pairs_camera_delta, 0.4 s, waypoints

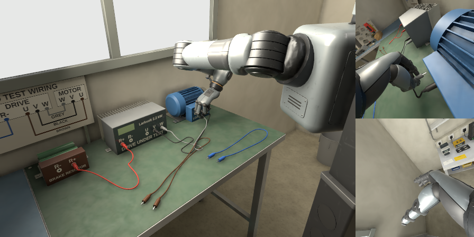R 687 -492 906, -61 5 79, 79 1 61, 96, tips 17 -13 122, 29 106 123, 6 107 125, -18 107 121. L 119 -20 1150, -4 84 54, 74 -34 58, 6, tips 17 -36 123, 25 -60 125, 6 -58 124, -14 -43 56. Base. Camera 566, -3 -89 -46

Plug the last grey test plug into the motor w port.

R: position x=+0 y=+0 z=+0 | L: position x=-8 y=-5 z=+10 rotation rx=-0.2 ry=+0.1 rz=+0.0 grip=-6 thumb thumb_x=+1 thumb_y=-8 thumb_z=-2 index index_x=+0 index_y=+4 index_z=-1 middle middle_x=+0 middle_y=+4 middle_z=-2 ring ring_x=+0 ring_y=+0 ring_z=+0 | base forward=+0 left=+0 turn_left=+0.0
